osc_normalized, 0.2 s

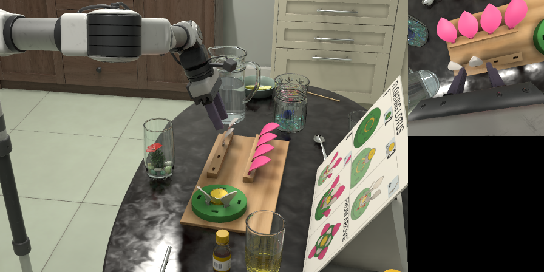R 632 401 96, 38 9 -92, 25 -97 0, 46. Camera 1177 -743 742, -40 78 -48, 89 46 0

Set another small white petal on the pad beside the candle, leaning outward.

[0.030, 0.011, -0.057, 0.011, 0.007, -0.014, 0.16]
